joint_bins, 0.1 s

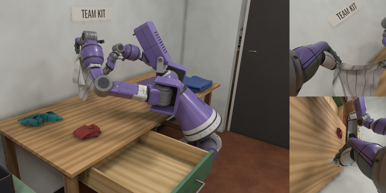R joints 140 59 -81 100 122 -66 -86, 556 -156 1008, 61 17 -77, -39 92 -10, 0, tips 12 40 125, 21 45 124, 3 50 127, -13 47 122. L joints 133 23 -42 79 74 -73 8, 632 8 1193, 36 -36 -86, -60 61 -51, 0, tips 14 -40 125, 21 -53 127, 3 -52 126, -13 -47 122. Torso joints 265. Base. Camera -69 1446 1491, 19 -92 -35, -98 -21 3

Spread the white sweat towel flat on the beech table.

132 122 127 117 131 114 130 0 128 128 128 128 128 128 128 128 128 128 128 128 127 127 130 118 137 124 113 1 128 128 128 128 128 128 128 128 128 128 128 128 128 128 128 128
